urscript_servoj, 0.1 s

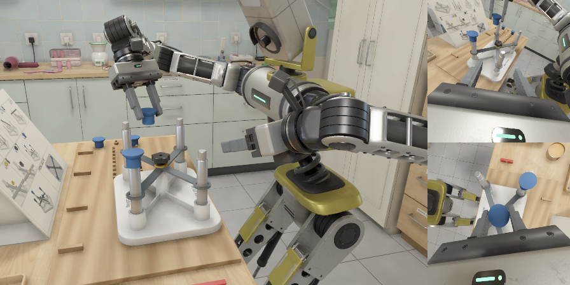R joints 102 22 -75 85 -56 87 -44, 406 27 269, -22 50 -84, 91 41 0, 41. L joints 89 120 -72 129 -22 67 -62, 267 279 275, 34 -85 -40, -93 -37 0, 68. Torso joints 326. Base. Camera 507 854 507, -28 -89 -35, -96 30 2
servoj([1.7754, 0.3836, -1.3088, 1.4867, -0.9839, 1.5117, -0.7709]) # right
rq_move(161) # right
servoj([1.5587, 2.0920, -1.2488, 2.2601, -0.3788, 1.1680, -1.0891]) # left
rq_move(98) # left
set_torso([0.326])
set_base([0.000, 0.000, 0.0000])

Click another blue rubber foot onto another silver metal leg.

servoj([1.8010, 0.3409, -1.3182, 1.6165, -1.0057, 1.4018, -0.5710]) # right
rq_move(164) # right
servoj([1.5590, 2.0929, -1.2489, 2.2604, -0.3788, 1.1681, -1.0893]) # left
set_base([0.000, 0.000, -0.0002])
